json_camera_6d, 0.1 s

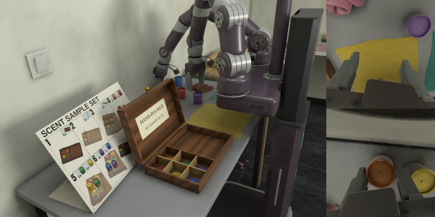R -28 -123 1561, -19 84 51, 27 -45 85, 51. L 160 -112 1334, 6 89 45, 78 -33 54, 75. Base. Camera 650, -6 -89 -45
{"right": {"position": [-0.028, -0.123, 1.561], "rotation": [-0.944, -0.301, 0.139, 0.269, -0.451, 0.851], "gripper": 0.051}, "left": {"position": [0.160, -0.112, 1.334], "rotation": [-0.628, -0.314, 0.712, 0.775, -0.328, 0.540], "gripper": 0.075}, "base": [0.000, 0.000, 0.000]}

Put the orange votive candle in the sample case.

{"right": {"position": [-0.019, -0.153, 1.546], "rotation": [-0.944, -0.300, 0.139, 0.269, -0.451, 0.851], "gripper": 0.041}, "left": {"position": [0.161, -0.112, 1.334], "rotation": [-0.628, -0.315, 0.711, 0.775, -0.328, 0.540], "gripper": 0.075}, "base": [0.000, 0.000, 0.000]}
